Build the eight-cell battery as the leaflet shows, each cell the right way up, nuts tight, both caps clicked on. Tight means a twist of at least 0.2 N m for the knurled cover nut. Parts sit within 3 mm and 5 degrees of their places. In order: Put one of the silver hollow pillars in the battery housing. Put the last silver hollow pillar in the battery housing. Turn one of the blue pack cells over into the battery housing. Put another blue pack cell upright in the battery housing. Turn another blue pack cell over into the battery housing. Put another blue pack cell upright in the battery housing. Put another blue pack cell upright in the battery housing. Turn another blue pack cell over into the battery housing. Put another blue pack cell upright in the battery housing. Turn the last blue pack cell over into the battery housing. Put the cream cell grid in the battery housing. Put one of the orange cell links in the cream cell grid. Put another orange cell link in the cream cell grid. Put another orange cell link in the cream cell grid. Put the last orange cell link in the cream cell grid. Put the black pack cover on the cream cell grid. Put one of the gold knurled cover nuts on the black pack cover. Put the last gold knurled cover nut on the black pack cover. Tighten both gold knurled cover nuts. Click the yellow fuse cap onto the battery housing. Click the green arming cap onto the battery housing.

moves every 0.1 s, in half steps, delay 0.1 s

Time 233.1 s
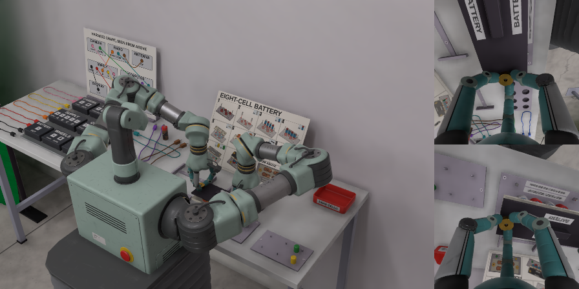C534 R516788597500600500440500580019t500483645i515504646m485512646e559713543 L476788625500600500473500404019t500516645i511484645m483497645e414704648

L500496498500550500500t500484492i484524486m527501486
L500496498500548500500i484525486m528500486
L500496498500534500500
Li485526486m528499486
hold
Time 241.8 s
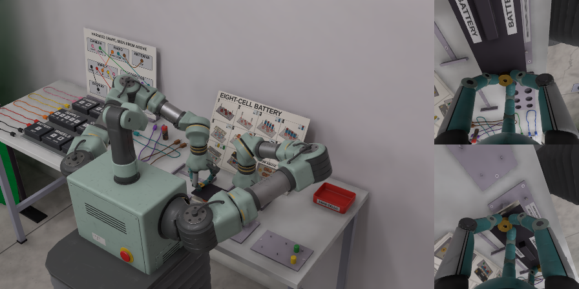C534 R516788596500600500401500516017t500482645i513505644m490516645e558709544 L476789625499600500462500408019t500516644i509482644m484500643e415703647

Rt502518490 L504496498500536498500i489529487m525492489
Rt502518490 Lt500487493i491530487m524490490
Rt502518490 Lm523489491
Rt502518490 Li492530487m522494490
Rt502518490 Lt499483491i489531485m522500488
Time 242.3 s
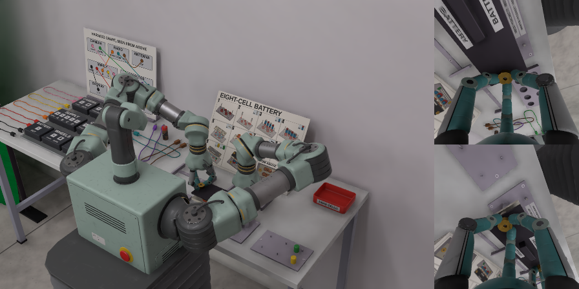C534 R516788596500600499401500516017t500482645i513505644m491516645e558709544 L476788626500600500446500416018t500517645i510483644m488492644e414702647

Rt502518490m508469487 Lt499482490i488532484m522501488
Rt501509496i488500495m507485494 Lt500491496i491515493m511503495
R502494504t500500501i499500500m501500500 Lt500501500i499500500m500500501
Rt500499500i501501500m499501500 L505494492t500502500i501499500m499499500
R502494504t500497500i501502500m497501500 Lt500502500i503499500m499498500
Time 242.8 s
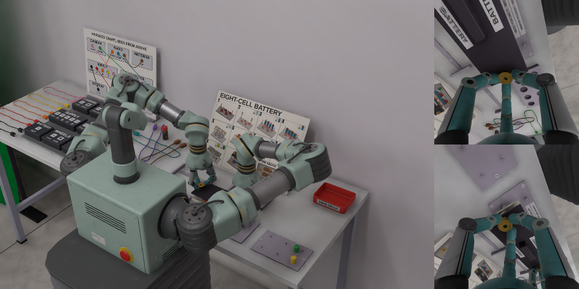C534 R516788596500600499401500516019t500482646i514505645m491517645e558709544 L476788626500600500445500416019t500518645i509483644m487492644e415702647

R502488502t500496499i501503499m495500500 L503490494t500503500i505499500m499497499
R500476502t500493500i505506500m491501501 L501478494t500508500i510498501m494494500
R503464494500488498500i506508500m489498501 L492458499t500518501i520497502m484489501
R506454485501464494500t500496501i507508501m490496501 L477434510t500524501i525494502m473484500
R513458473499436490500i504504501m494496501 L453420525t500528501i528491501m473485501
